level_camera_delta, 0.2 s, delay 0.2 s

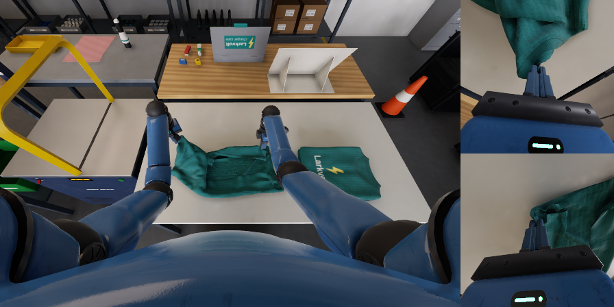R 177 799 510, 0 99 -11, 8 -11 -99, 3. L -266 715 492, 5 100 8, -87 8 -49, 4. Base. Head 0 60. Camera 846, 0 87 50, 100 0 0

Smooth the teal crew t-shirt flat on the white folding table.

R518500508501503500499 L490488515499469501502 B500500500
